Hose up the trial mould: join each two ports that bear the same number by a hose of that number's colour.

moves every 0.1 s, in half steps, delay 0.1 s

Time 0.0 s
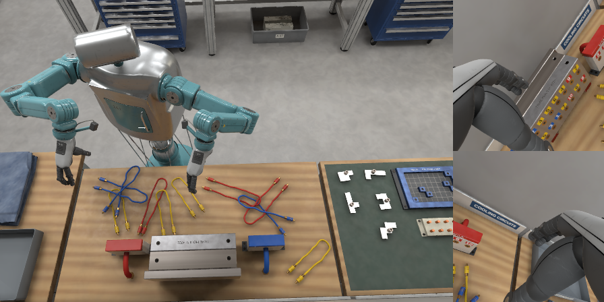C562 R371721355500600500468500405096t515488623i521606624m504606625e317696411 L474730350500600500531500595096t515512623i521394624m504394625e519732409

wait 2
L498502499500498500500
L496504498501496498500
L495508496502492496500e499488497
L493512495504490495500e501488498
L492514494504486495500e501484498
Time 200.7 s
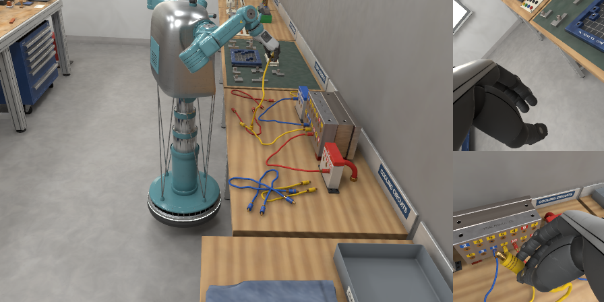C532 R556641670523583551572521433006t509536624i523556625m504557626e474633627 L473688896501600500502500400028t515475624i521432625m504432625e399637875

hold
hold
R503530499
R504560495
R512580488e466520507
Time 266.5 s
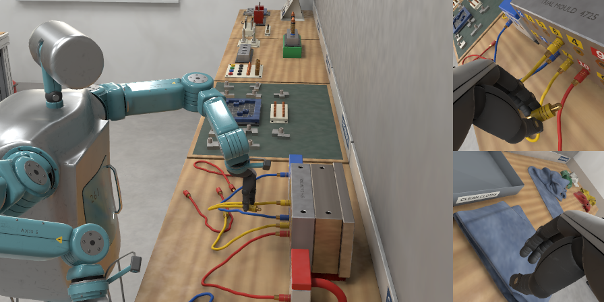C523 R451685447500600500525500403027t515526624i521568625m504568625e380609448 L517702621504599484485485402010t512467624i522443626m507442626e480635666

L523588499498476499500
L521588498501480498500
L518576497501484498500
L513560498501486498500
L508532500
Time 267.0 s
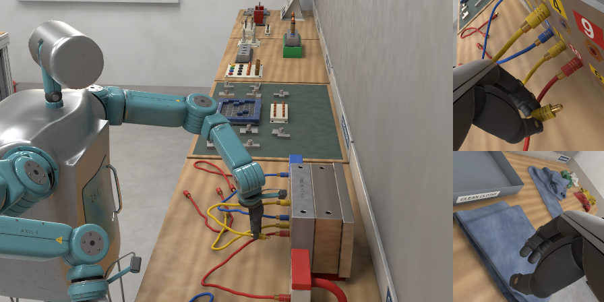C523 R451685447500600500525500403027t515526624i521568625m504568625e380610448 L522723620507599485503484401010t512467624i522444626m507442626e481648658

L502512501
L500500500500500500500
hold
hold
L520500498499494497500t509459479i497529485m498516492
L537498495499486496500
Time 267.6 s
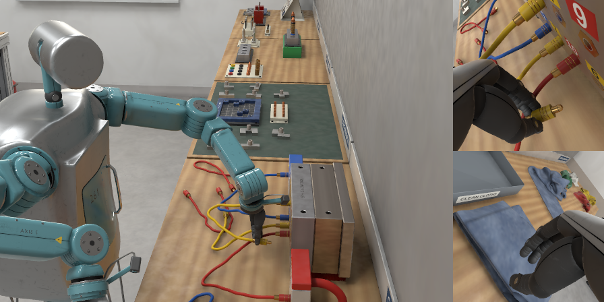C523 R451685447500600500525500403027t515526624i521568625m504568625e380610448 L523724621508599485504485401010t512467624i522444626m507442626e481649657

L546498493501484496500
L546496493501486496500
L535498494501490496500
L524498497
L520498498
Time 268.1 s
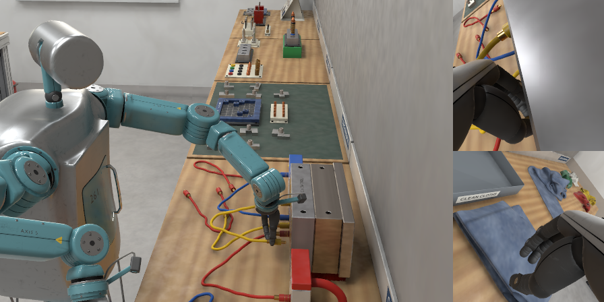C523 R451685447500600500525500403027t515526624i521568625m504568625e380610448 L533724619512598487515485402010t511468624i522444626m506442626e483650648

L520498498
L520498498499498497500
L520498496
hold
L511498497
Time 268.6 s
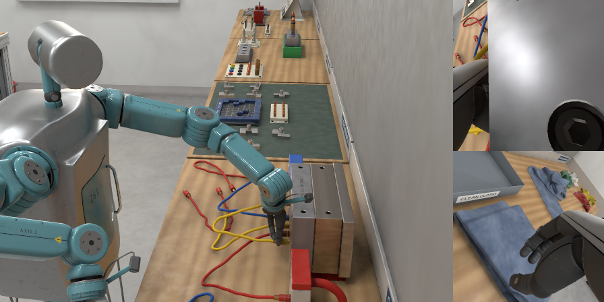C523 R451685447500600500526500403027t515526624i521568625m504568625e380610448 L537724619512598487516485403009t510467624i522444626m506442626e483650644

hold
hold
Lt510460480m499517491
Lt509470488i498519491m499511494
Lt507491497i499502497m500499497
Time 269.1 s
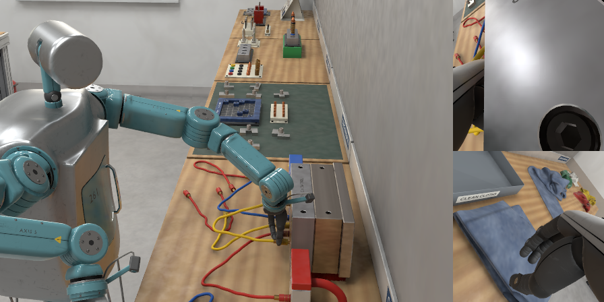C523 R451685447500600500525500403027t515526624i521568625m504568625e380610448 L538723619513598487516485403009t508467624i521444626m502442626e483650644

Lt507506501i500489500m501491499
L505500497t507509501i501488499m500490499
Lt507510501i502489500m501491500
Lt502506500i501494500m501496500
Lt500501500i501499500m501500500
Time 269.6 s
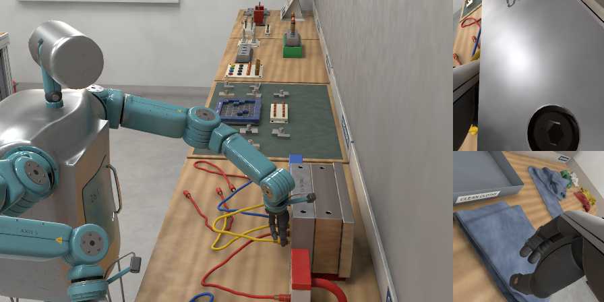C523 R451685447500600500525500403027t515526624i521568625m504568625e380610448 L539723618513598486516484403030t516475624i521431625m504431625e483650644

Li500501500
L493502502501508498500
L487504502501518498500
L482504503501524498500
L482506503501524498500e496490534
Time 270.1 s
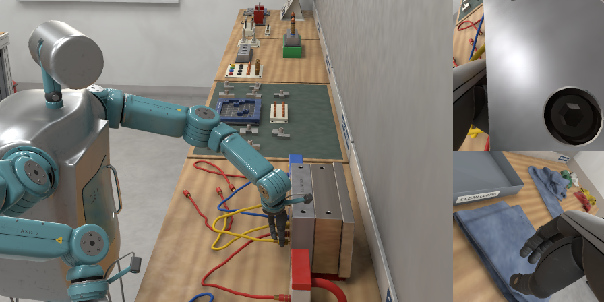C523 R451685447500600500525500403027t515526624i521568625m504568625e380609448 L537724619513598485507484402029t515475624i521431625m504432625e483650648

L482508505499524497500
L482506505499522497500m499498501
hold
L493504502500504500500m499497501
Lm499496501
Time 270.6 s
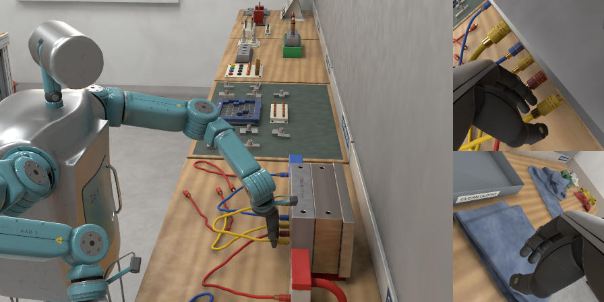C523 R451685447500600500525500403027t515526624i521568625m504568625e380610448 L534725619513598483490484402028t515475624i521431625m505433625e482648654

Lt500495500i500504500m499504501
hold
Lt500495500i500505500m499505500
Lt500495500i500505500m500506500
Li500505500m500506500
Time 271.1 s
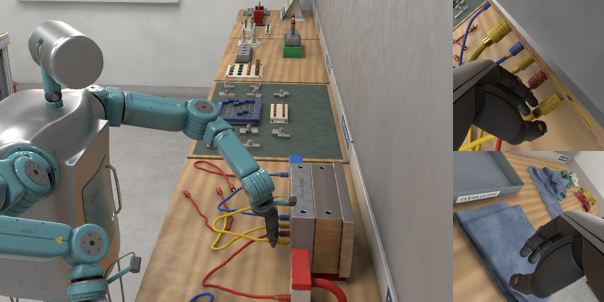C523 R451685447500600500526500403027t515526624i521568625m504568625e380610448 L533725619513598483490484402018t516470624i521436625m504438625e482648655

Lt500496500i500505500m500505500
Lt500495500i500505500m500506500
Li500505500m500506500
Lt500499500i500505500m500506500
Li499500500m500507499
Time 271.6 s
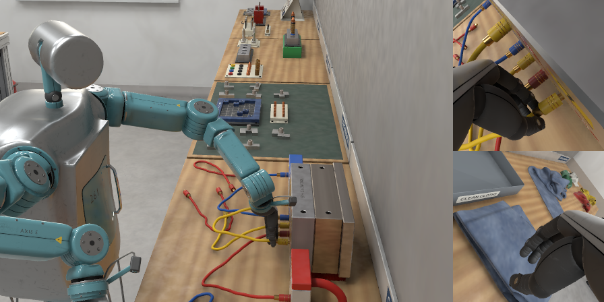C523 R451685447500600500526500403027t515526624i521568625m504568625e380610448 L533725619513598483490484402007t515466625i521442626m504446626e482648655

Lt500497499i500501499m500505499
Lt501479493i499512495m501507496
Lt504464484i499522490m501512493
Lt506454473i498529484m501516489
hold
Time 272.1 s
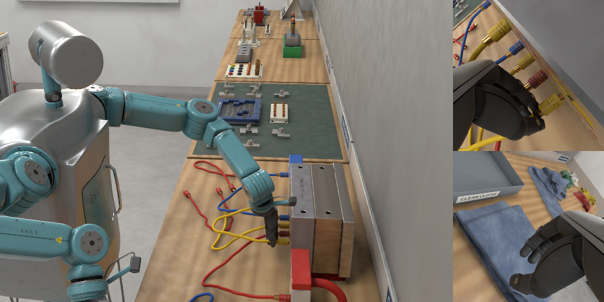C523 R451685447500600500525500403027t515526624i521568625m504568625e380610448 L533725619513598483490484402003t515465625i519445625m503449625e482648655

Lt507456474m502514491
hold
hold
L506500502501500509500i498527485
L510498501502500513500m500515492
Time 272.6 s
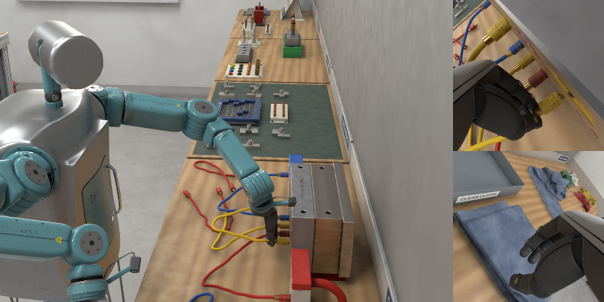C523 R451685447500600500525500403027t515526624i521568625m504568625e380610448 L533725619512598483490484402000t514462623i521446625m505449625e482649654

L515496500501498509500
L521496500499498502500
L525494499499498497500
L530492499497498495500
L534490498498500493500
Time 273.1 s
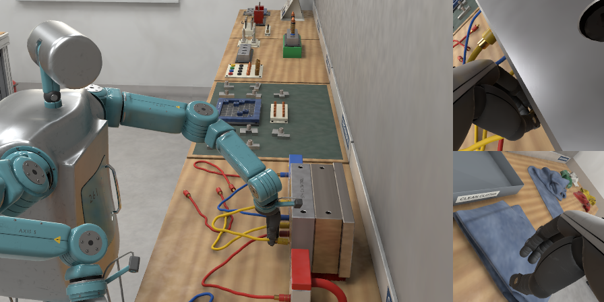C523 R450685447500600500526500403027t515526624i521568625m504568625e380610448 L534725619505599484491484402000t510460622i521446625m504450625e482649651

L536488499
L536488499t512462478i498528484
L530488497
L515492498499500496500
L500496500501500498500
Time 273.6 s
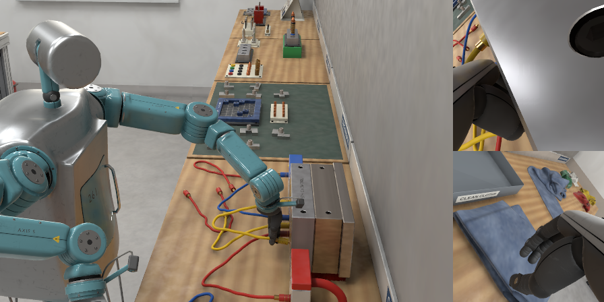C523 R450685447500600500526500403027t515526624i521568625m504568625e380610448 L534725619506599484492484402000t507458621i520445625m504449625e482649651

L498498499500502500500
L500496500
hold
hold
L502498501t512465480i498528485
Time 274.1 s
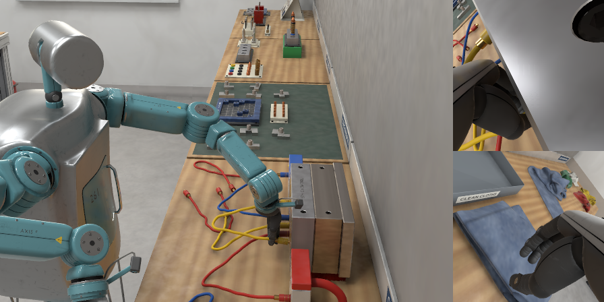C523 R451685447500600500525500403027t515526624i521568625m504568625e380609448 L534726619505599484491484402000t509457621i521445625m505449626e482649651

L500496500500500500500t510475488i499519490m500508494
L494476500t507499499i500501497m500494498
L485450500503500499500t507516503i501488500m500484500e503468518
L474428502507500498500t507519503i501487500m500483501e504456522
L466416502511500499500t504519502i501489501m500487501e502452521
L456412501515500500500t501508501i500495501e503452518
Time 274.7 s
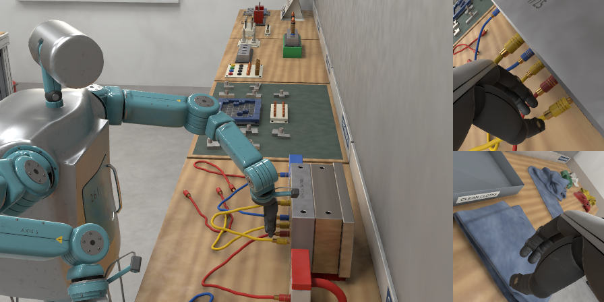C523 R451685447500600500525500403027t515526624i521568625m504568625e380609448 L529713620506599488491489401027t516474624i521432625m504432626e483642655

L454406500516500501500t499502500i500499500e502450513
L458420502516500501500t499498500i500502500m500501500e500450508
L468442501513500500500m500501500e500450500
L483470501
hold
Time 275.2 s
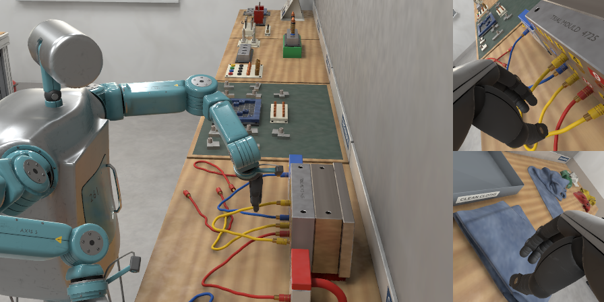C523 R451685447500600500525500403027t515526624i521568625m504568625e380609448 L520695620508600499491500400028t515475624i521432625m504432625e483630657

L500500500
hold
L498504499
L503522499494500500500
L506546500490500499500
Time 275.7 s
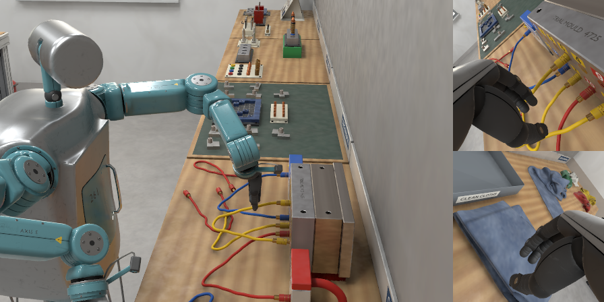C523 R451685447500600500525500403027t515526624i521568625m504568625e380609448 L520697620507600498491498400028t515475624i521432625m504432625e483631657

L510568503484500497500
L511578504482500497500
L510566503484500497500
L508548500488500498500e495518509
L504524499
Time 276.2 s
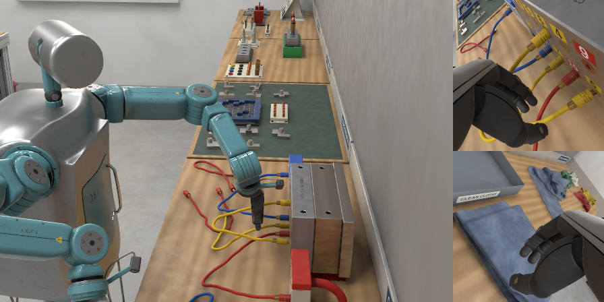C523 R451685447500600500525500403027t515526624i521568625m504568625e380609448 L523713620509598485491485401028t515475624i521432625m504432625e481640661

L502508501498500499500
hold
hold
L525510499500506506500
L549520498501510511500
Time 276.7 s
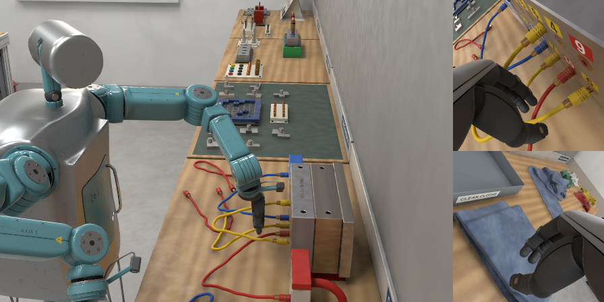C523 R451685447500600500525500403027t515526624i521568625m504568625e380609448 L525715620507598484490485402028t515475624i521432625m504432625e482640660

L547528498501510509500
L534530498501506504500
L519532500499504502500
L511530499
L504522499
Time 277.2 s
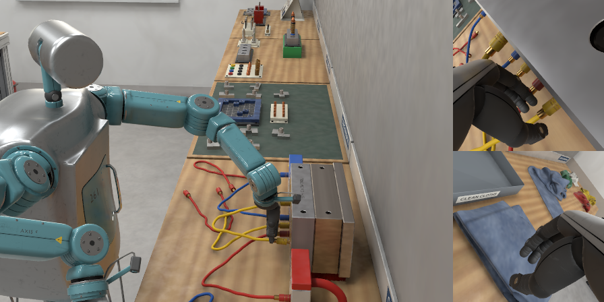C523 R451685447500600500525500403027t515526624i521568625m504568625e380609448 L533723620501599484485484402028t515475624i521432625m504432625e483645652

hold
L500502500500500500500
Lt500498500i500503500m500502500
Lt500495500i500505500m500504500
Li500505500m500504500
Lt500496500i500506500m500505500
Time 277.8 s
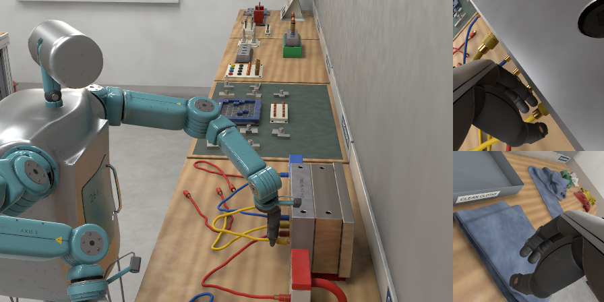C523 R451685447500600500525500403027t515526624i521568625m504568625e380609448 L533724620501599484485485402023t515472624i521435626m504433625e483646652

Lt500496500i500506500m500505500
Lt500496500i500506500m500506500
Lt499496500i500506500m500506500
Lt499496500i500501500m500506500
Lt500501500m500506500
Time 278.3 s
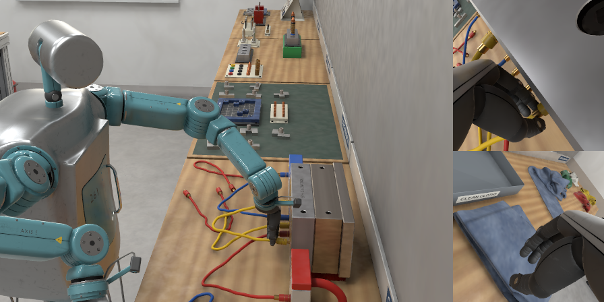C523 R451685447500600500525500403027t515526624i521568625m504568625e380609448 L533724620501599484485484402011t515467625i521442626m504440626e483646652

Lt500501500m500506500
Lm500506499
Lm500507499
Lm500507499
Lm500507499
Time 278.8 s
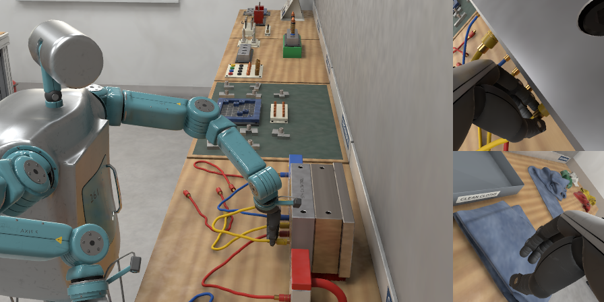C523 R451685447500600500525500403027t515526624i521568625m504568625e380609448 L533724620501599484485484402010t515469625i521442626m504447626e483646652

Lt501489497i500507498m501504498
Lt503471489i499518492m501509494
Lt505457479i498527487m502514491
Lt506454475i498527485m502516490
hold
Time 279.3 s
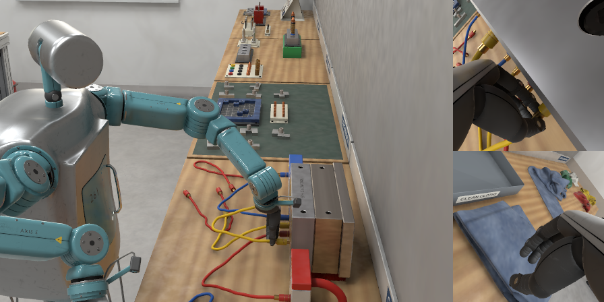C523 R451685447500600500525500403027t515526624i521568625m504568625e380609448 L533724620501599484485484402005t515467624i521446625m503449626e483646652

Lt507455475i498527485m503517491
Lt507455474i498528484m503517490
L502500501m503518490
L511500499499496497500t507454474
L520498498498492493500
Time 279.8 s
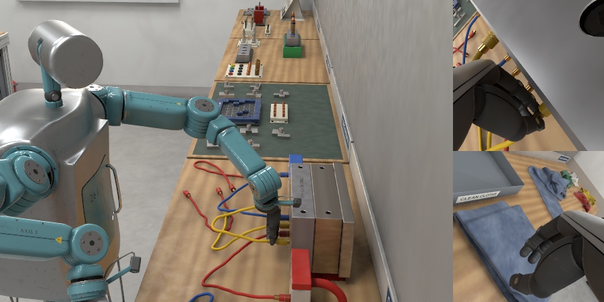C523 R451685447500600500526500403027t515526624i521568625m504568625e380609448 L533724620502599484486484402004t515466624i521446625m504448626e483646652

L526496498499492491500
L530496497499492491500
L530496497499494491500
hold
hold
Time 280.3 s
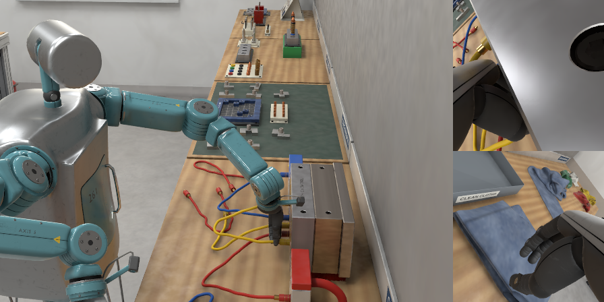C523 R450685447500600500526500403027t515526624i521568625m504568625e380609448 L535724619506598483490484402004t515466625i521446625m503448626e483647650

L526496498
L528496498
L528496496500492494500
L528496496499488496500
L528496496498496499500
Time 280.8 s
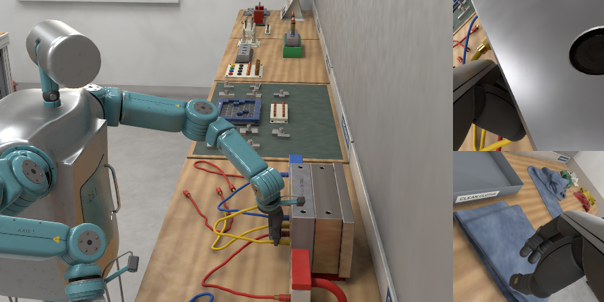C523 R450685447500600500526500403027t515526624i521568625m504568625e380609448 L535724619506599484494484401004t515466625i521446625m503448626e483647649

L530496499499506502500
L530496499499514496500
L527496500498514487500
L528498498497502482500e501490509
L526498498498490485500
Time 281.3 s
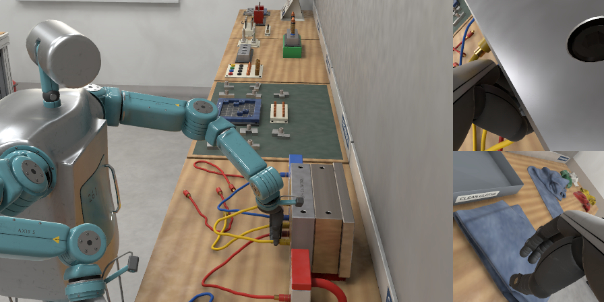C523 R450685447500600500526500403027t515526624i521568625m504568625e380609448 L535724619507598483486484402004t515467625i521446625m503449626e483646651

L528498496498490493500
L530496497498496499500
L528496496500498500500
L528496496
hold
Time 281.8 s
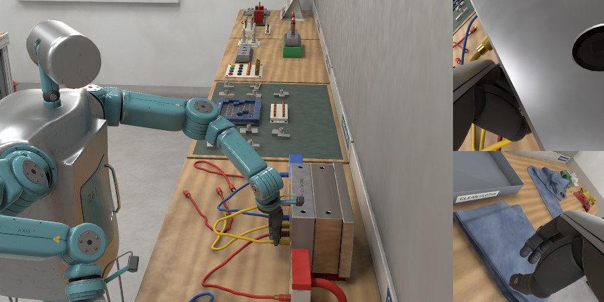C523 R450685447500600500526500403027t515526624i521568625m504568625e380609448 L535724619506598484490484402004t515466625i521446625m503448626e483646650

hold
L530498497
L530500497
L530500497497492495500
L530500497499488496500
L530498497500496500500
L532498497499508502500
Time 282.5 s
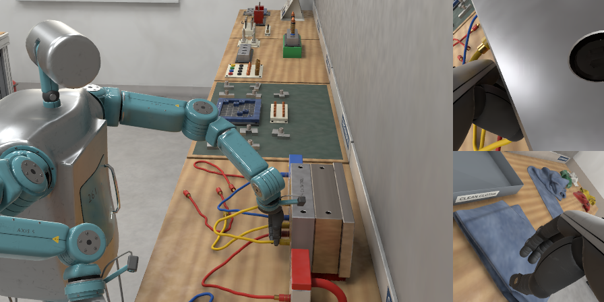C523 R450685447500600500525500403027t515526624i521568625m504568625e380609448 L535724619506599484494484401004t515466625i521447625m503448626e483647648

L532500499497514495500
L529500501498512487500
L530502499499502483500
L528502496498490485500
L530500497498490493500
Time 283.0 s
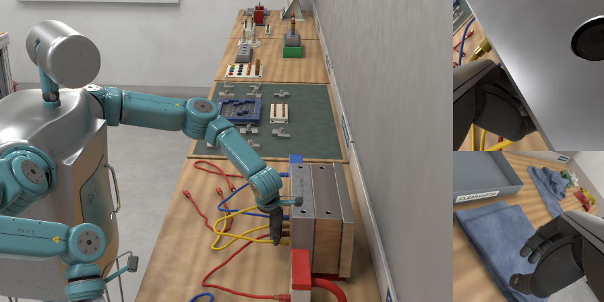C523 R450685447500600500526500403027t515526624i521568625m504568625e380609448 L535724619508598483487484402004t515467625i521446625m503449626e483647651

L530500497498496499500
hold
L530500497499498497500
hold
hold
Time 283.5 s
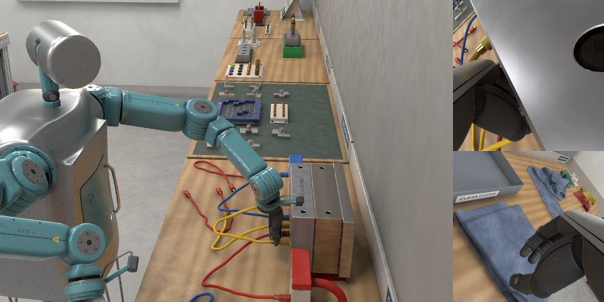C523 R450685447500600500526500403027t515526624i521568625m504568625e380609448 L535724619506598483490483402004t515467625i521447625m503448626e483647650

L534500498
L537500497500498492500
L537500497500492492500
L537500495500488494500
L539500497499496497500
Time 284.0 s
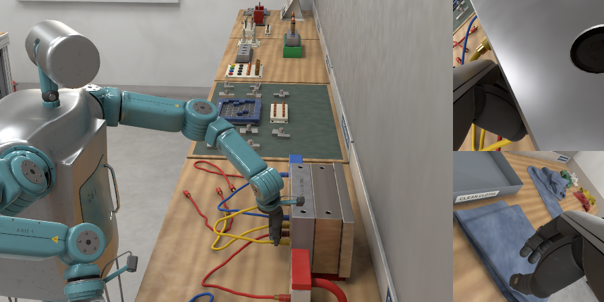C523 R450685447500600500526500403027t515526624i521568625m504568625e380609448 L535724619507598484493484402004t515467625i521447625m503448626e483648648

L539500497497508501500
L538500499497514495500
L536500499498512487500
L534502498499502483500
L535502496499492483500
